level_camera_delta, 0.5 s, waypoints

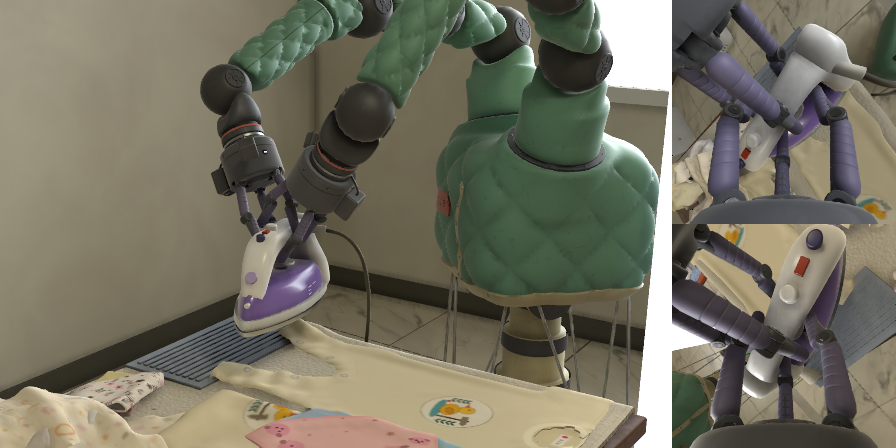R -80 407 1444, 34 81 -48, -81 -2 -59, 49. L -73 404 1445, -46 80 39, 75 11 65, 62. Camera 585, 0 26 97, 100 -1 0

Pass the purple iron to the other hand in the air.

R499497500499500500491 L508485493500501500501
